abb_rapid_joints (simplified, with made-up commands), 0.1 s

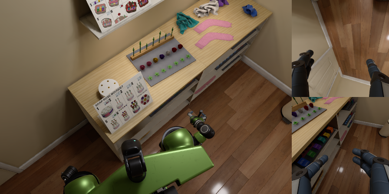R joints 82 -10 128 60 -100 57, 285 -583 950, 52 -54 -67, -72 -69 0, 60, tips 0 -39 145, 12 38 146, -12 38 146. L joints 33 -23 126 -28 -108 -34, 280 427 805, 33 34 -88, -94 6 -33, 126, tips 0 75 145, 12 -74 147, -12 -74 147. Torso joints 605. Base. Camera -89 28 2367, 41 -21 -88, -44 -90 1
T_ROB_R: MoveAbsJ [82.3,-9.8,127.9,60.2,-99.7,56.9], v10, fine, tool0;
T_ROB_R: g_MoveTo 59.9;
T_ROB_R: Set_thumb [0.0,-39.3,145.2];
T_ROB_R: Set_index [11.5,37.8,146.2];
T_ROB_R: Set_middle [-11.5,37.8,146.2];
T_ROB_L: MoveAbsJ [33.1,-23.1,125.6,-27.9,-108.4,-33.5], v10, fine, tool0;
T_ROB_L: g_MoveTo 126.1;
T_ROB_L: Set_thumb [0.0,75.2,145.4];
T_ROB_L: Set_index [11.5,-74.1,146.5];
T_ROB_L: Set_middle [-11.5,-74.1,146.5];
Set_torso [604.7];
Set_base [0.0,0.0,0.0];

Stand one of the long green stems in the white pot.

T_ROB_R: MoveAbsJ [82.2,-9.8,127.9,60.2,-99.6,56.9], v300, fine, tool0;
T_ROB_R: g_MoveTo 60.2;
T_ROB_R: Set_thumb [0.0,-39.1,145.0];
T_ROB_L: MoveAbsJ [32.9,-23.0,125.5,-27.9,-108.5,-33.4], v400, fine, tool0;
Set_base [-11.9,-64.5,5.7];
